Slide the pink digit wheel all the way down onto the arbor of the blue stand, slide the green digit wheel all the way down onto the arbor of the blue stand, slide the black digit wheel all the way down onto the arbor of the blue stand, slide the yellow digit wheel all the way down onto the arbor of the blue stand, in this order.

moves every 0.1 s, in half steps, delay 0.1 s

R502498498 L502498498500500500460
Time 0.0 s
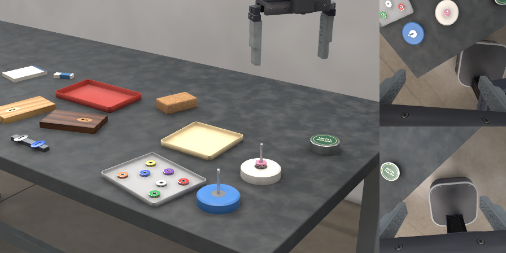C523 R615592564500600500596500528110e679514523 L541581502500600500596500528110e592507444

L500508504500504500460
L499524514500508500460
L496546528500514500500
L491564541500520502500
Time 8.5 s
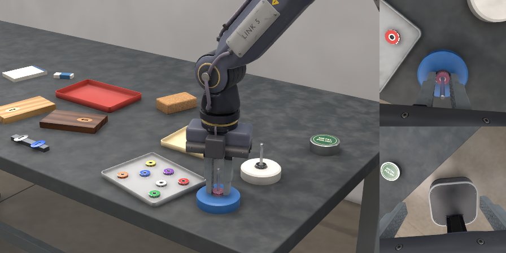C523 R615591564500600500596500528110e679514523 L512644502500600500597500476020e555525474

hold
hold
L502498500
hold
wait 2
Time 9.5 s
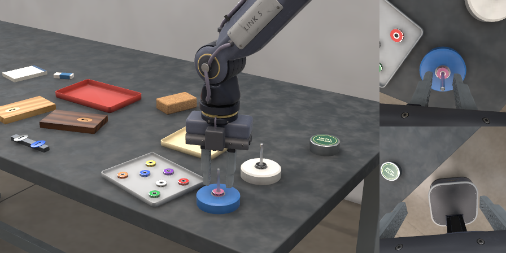C523 R615591564500600500596500528110e679514523 L512638502500600500597500476030e557523473

L472436506500502500500
L445464512
L423502515500502498500
R502500500 L417536513500504500500
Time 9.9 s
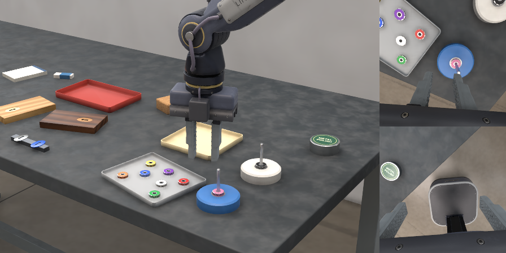C523 R615591564500600500596500528110e679514523 L503627504500600500597500475030e559521471

L419552513
L429552513500502502500
L446540507
L464526504500502502500
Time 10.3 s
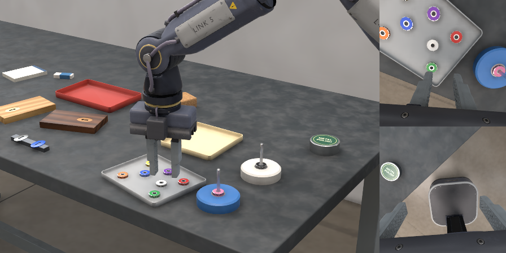C523 R615592564500600500596500528110e679514523 L488637507500600500596500474030e546534478

L484512503
L496504500
hold
hold
hold
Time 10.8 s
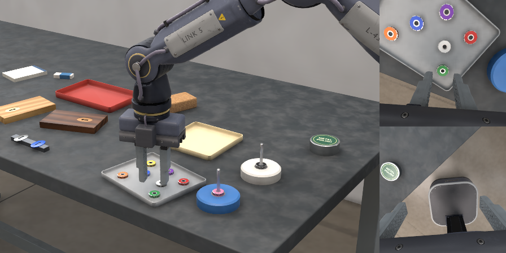C523 R615592564500600500596500528110e679514523 L482641508500600500596500473030e543539480

L502510500
L502524500
L502528500
L502524498
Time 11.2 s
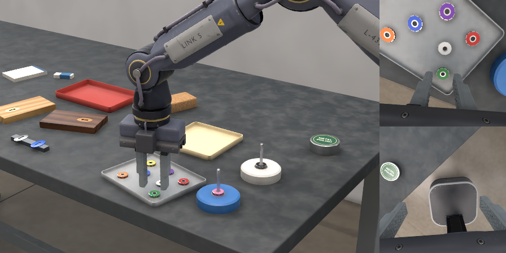C523 R615592564500600500596500528110e679514523 L482645508500600500596500473030e542541480

L502516498
L504508500
L504502500
hold
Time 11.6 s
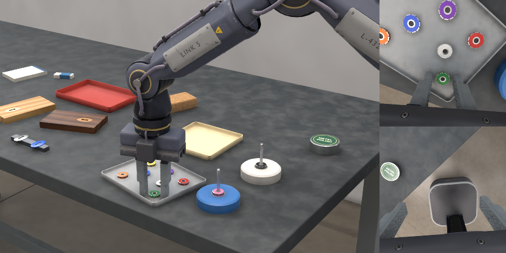C523 R615592564500600500596500528110e679514523 L483648508500600500596500473030e540543481

hold
L502496498500500500469
hold
hold
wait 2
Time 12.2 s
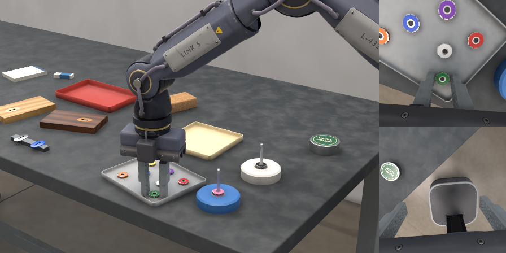C523 R615592564500600500596500528110e679514523 L483648508500600500596500473025e540543481

hold
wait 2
L504478500
L508458497
L528442494
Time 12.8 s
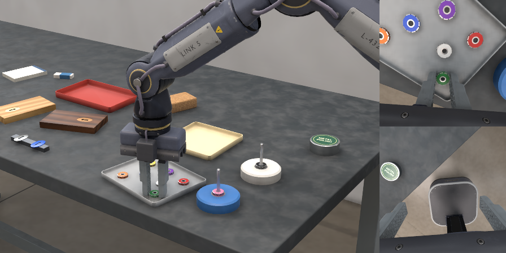C523 R615592564500600500596500528110e679514523 L483648508500600500596500473020e541542481

L550436491
L567434488
L579438485
L587446484
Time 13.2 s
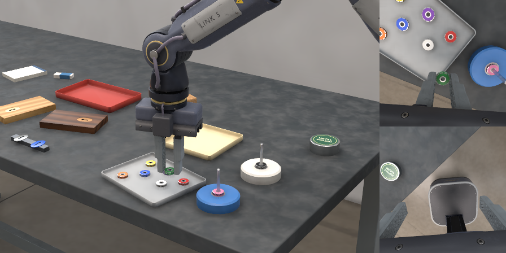C523 R615592564500600500596500528110e679514523 L490635507499600500596501473020e550530476

L587458484
L569472488500500498500
L548484491
L524494494
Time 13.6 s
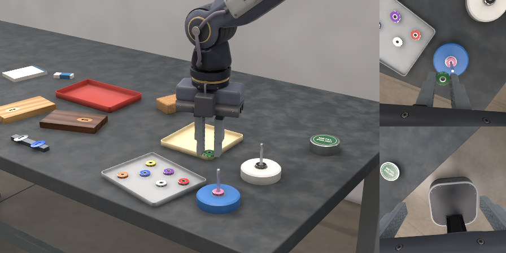C523 R615592564500600500596500528110e679514523 L508625503499600500596501473020e563518470

hold
L504498500
hold
hold
hold
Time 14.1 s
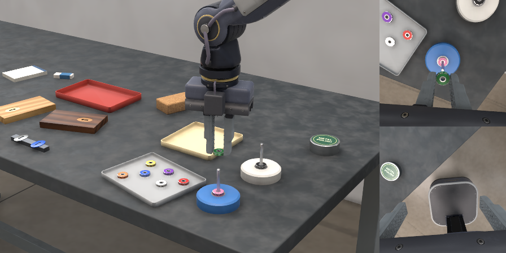C523 R615592564500600500596500528110e679514523 L512624503500600500596500473020e564517469

L502510498
L502522496
L502526496
L502522498
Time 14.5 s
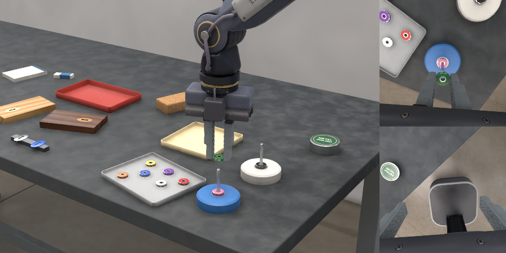C523 R615592564500600500596500528110e679514523 L512627502500600500596500473020e563518469

L502518498
L502512498
L502510500
L502510500
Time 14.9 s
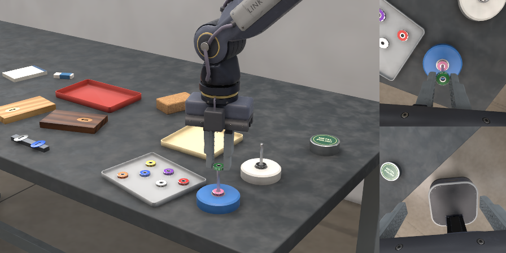C523 R615592564500600500596500528110e679514523 L512631502500600500596500473020e561519471

hold
hold
hold
L502518500
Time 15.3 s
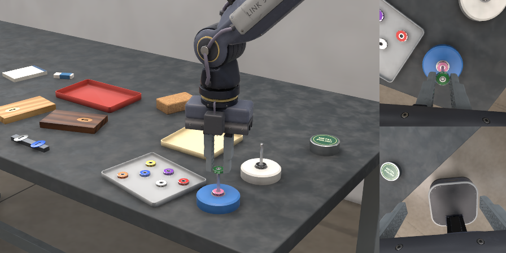C523 R615592564500600500596500528110e679514523 L512633502500600500596500473020e560520471

L502538500
L502544500
L502536498
L502522498
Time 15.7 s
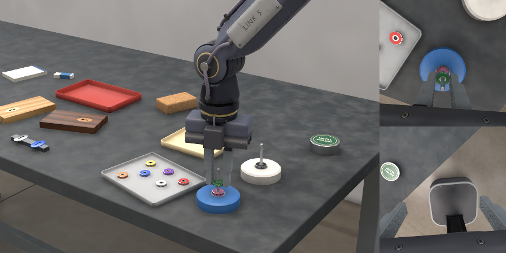C523 R615592564500600500596500528110e679514523 L512639502500600500596500473020e557523473

L502510498500500500510
hold
hold
hold
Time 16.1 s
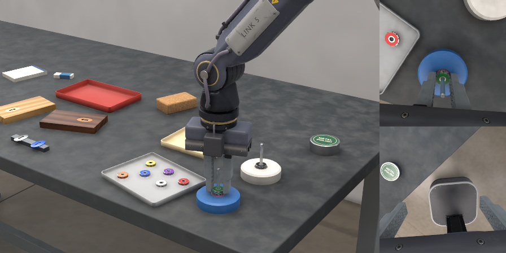C523 R615592564500600500596500528110e679514523 L512643502500600500596500473020e555524474

hold
hold
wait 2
L502480500
L502458500
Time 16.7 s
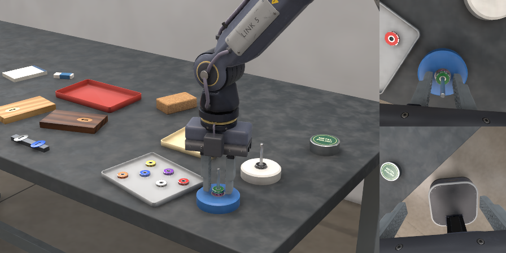C523 R615592564500600500596500528110e679514523 L512643502500600500596500473030e555524474

L504436500
L508428505
L526436528
L543456551
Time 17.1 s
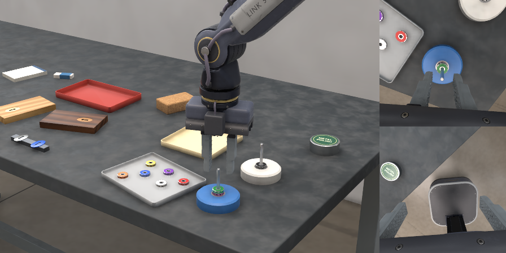C523 R615592564500600500596500528110e679514523 L512633502500600500596500473030e561519471

L558482568
L567498576
L563506572
L558506566
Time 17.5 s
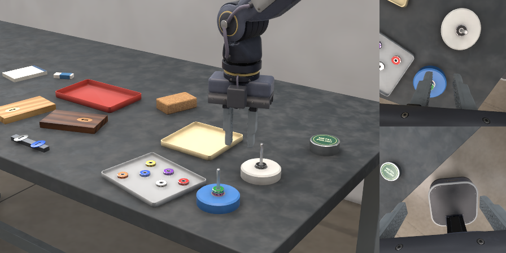C523 R615592564500600500596500528110e679514523 L524626517500600500596500473030e565517473

L545504551
L532502536
L517500515
L506498504
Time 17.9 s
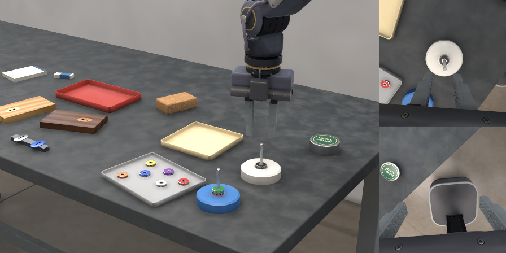C523 R615592564500600500596500528110e679514523 L534627529500600500596500473030e566517478

hold
hold
hold
L502518498
L502538498
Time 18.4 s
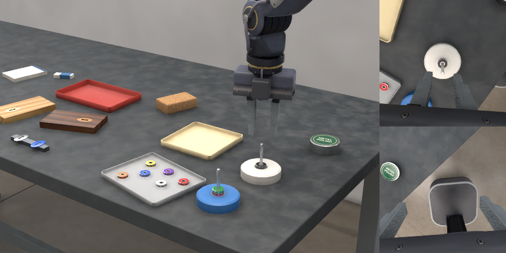C523 R615592564500600500596500528110e679514523 L534627529500600500596500473030e566517478

L502552498
L502558498
L502550498
L502534500
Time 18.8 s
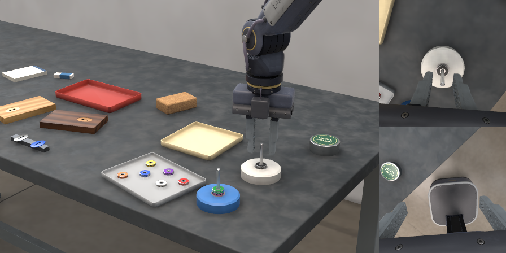C523 R615592564500600500596500528110e679514523 L534638529500600500596499473030e561522484

L502520498
L502510498
hold
hold
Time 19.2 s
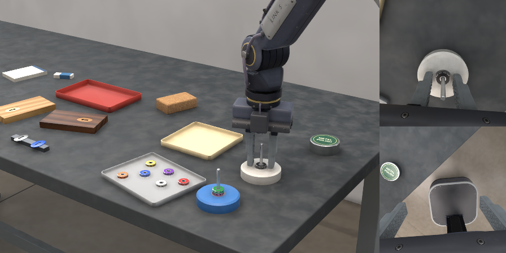C523 R615592564500600500596500528110e679514523 L534644529500600500596500473030e559524487

L502496500500500502470
hold
hold
hold
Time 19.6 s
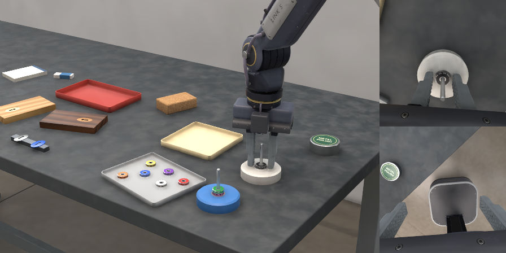C523 R615592564500600500596500528110e679514523 L534644529500600500596500473022e560524487

hold
hold
L502482498
L502466498
L502454498
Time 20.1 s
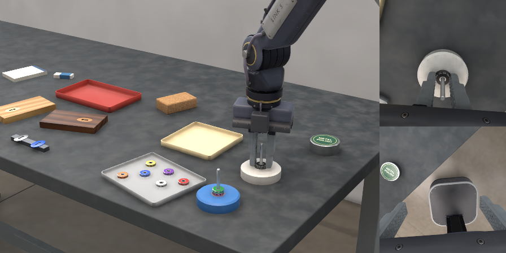C523 R615592564500600500596500528110e679514523 L534643529500600500596500473020e560523486

L502448500
L502446500
L500446496
L485448479
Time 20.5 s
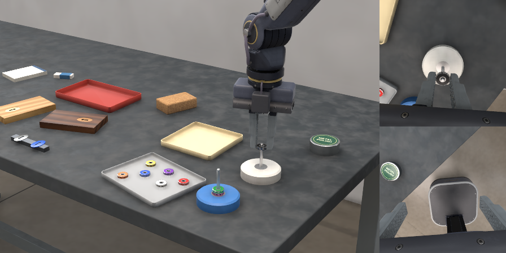C523 R615592564500600500596500528110e679514523 L534634529499600500596500473020e564519481

L469454458
L450470435500498498500
L437490422
L435500418500498500500
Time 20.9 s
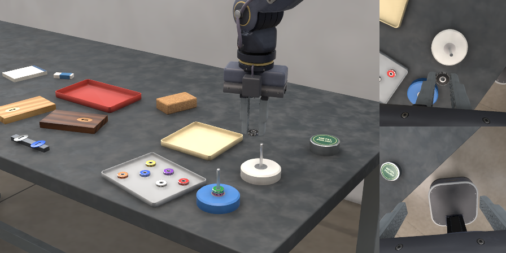C523 R615592564500600500596500528110e679514523 L527623521500600500596500473020e567516473

L441500426
L454498441500498502500
L469500460
L485500477
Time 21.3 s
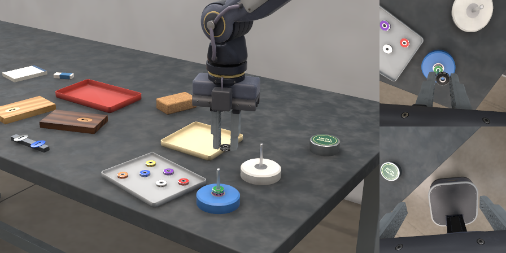C523 R615592564500600500596500528110e679514523 L514624505500600500597500474020e565516469

hold
hold
hold
hold
L502510498
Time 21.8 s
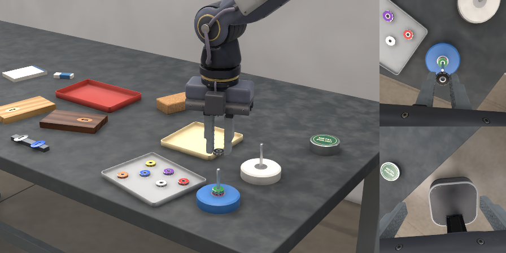C523 R615592564500600500596500528110e679514523 L512624503500600500597500475020e565517469

L502522498
L502526498
L502522498
L502518498
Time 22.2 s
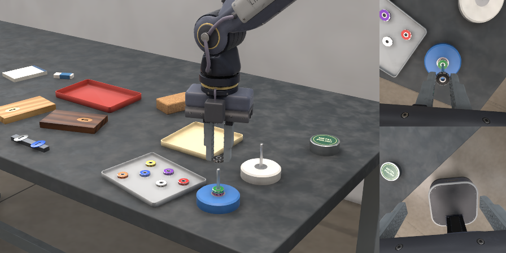C523 R615592564500600500596500528110e679514523 L512628502500600500597500475020e563518470

L502512500
L502510500
L502510500
L502506498
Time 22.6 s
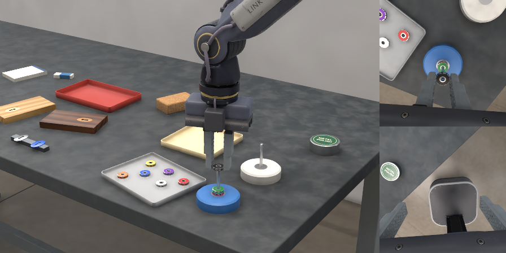C523 R615592564500600500596500528110e679514523 L512631502500600500597500475020e561519471

hold
hold
L502514500
L502532500
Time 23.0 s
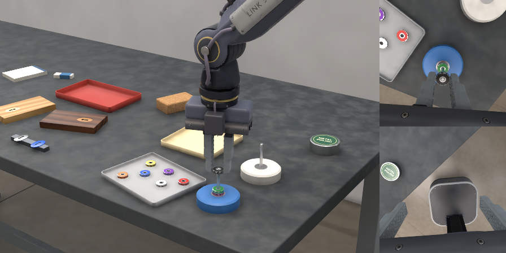C523 R615592564500600500596500528110e679514523 L512633502500600500597500475020e560520472

L502538500
L502530498
L502520498
L502510498500500500510
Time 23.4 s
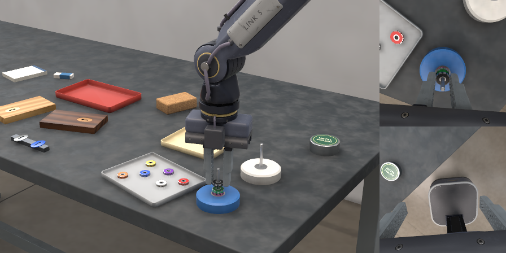C523 R615592564500600500596500528110e679514523 L512640502500600500597500475020e557523474

hold
hold
hold
hold
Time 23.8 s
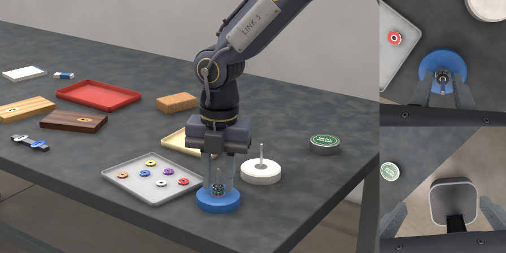C523 R615592564500600500596500528110e679514523 L512642502500600500597500475030e556524475

hold
L504476500
L502454500
L498432502
L493426510
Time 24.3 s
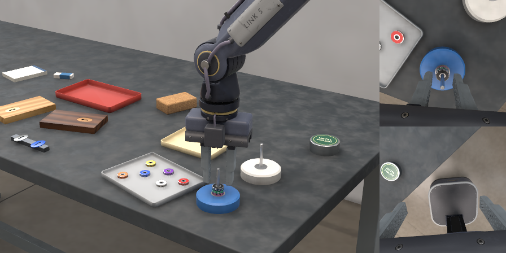C523 R615592564500600500596500528110e679514523 L512637502500600500597500475030e558522473

L470452536
L446486562
L434518572e445554548
L433530574500498500500
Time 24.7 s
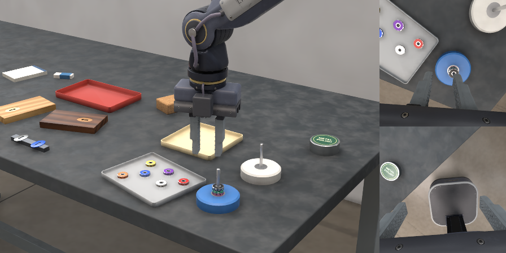C523 R615592564500600500596500528110e679514523 L505627510500600500597500475030e558522475

L433534574
L433536576
L436536572
L440532568
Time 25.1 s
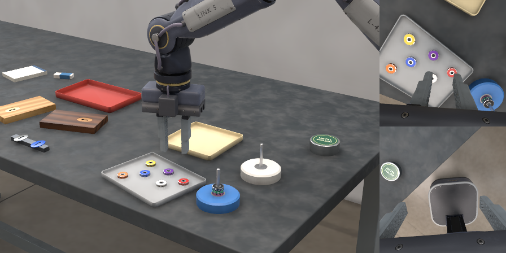C523 R615592564500600500596500528110e679514523 L492633525501600500597499475030e546538487

L455524553502498502500
L470516536
L487506515
L498500504500500502500
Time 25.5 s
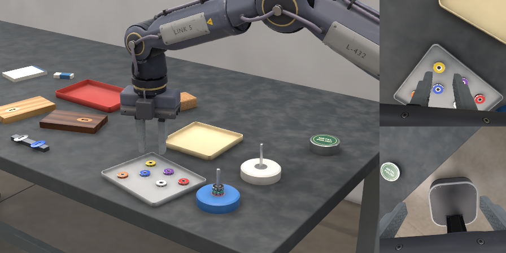C523 R615592564500600500596500528110e679514523 L480640538501600500597499476030e540554497

hold
hold
hold
L500512500
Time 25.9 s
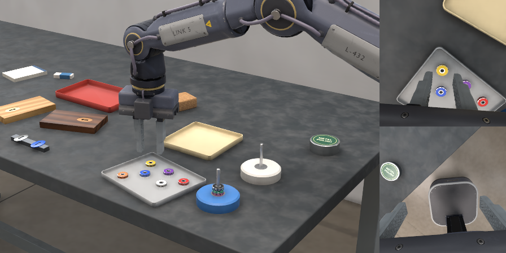C523 R615592564500600500596500528110e679514523 L479641539500600500597500476030e540555497

L500524500
L502528500
L502524500
L504516500
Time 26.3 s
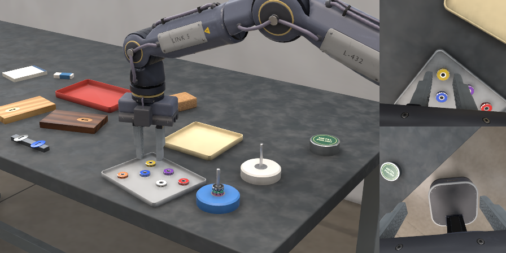C523 R615592564500600500596500528110e679514523 L479645540500600500597500476030e539557498

L502508498
L502502498
hold
hold
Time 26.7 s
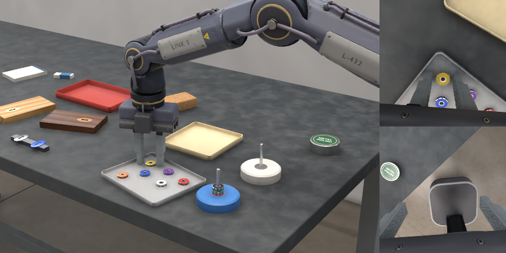C523 R615592564500600500596500528110e679514523 L479648540500600500597500476030e539559498

L502496500500500500469
hold
hold
hold
hold
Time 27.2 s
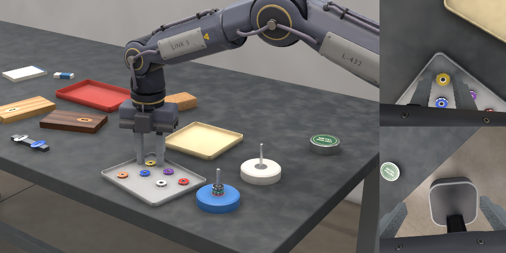C523 R615592564500600500596500528110e679514523 L479648540500600500597500476026e539559498

hold
hold
hold
L504480498
L506462494
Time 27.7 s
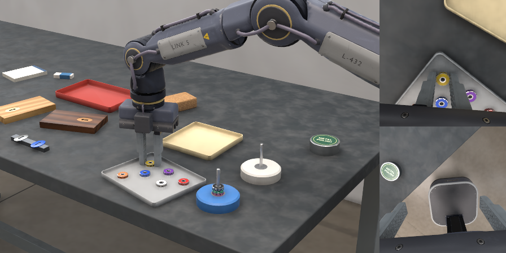C523 R615592564500600500596500528110e679514523 L479648540500600500597500476020e539559498

L519452479
L536452464
L551454447
L560462436
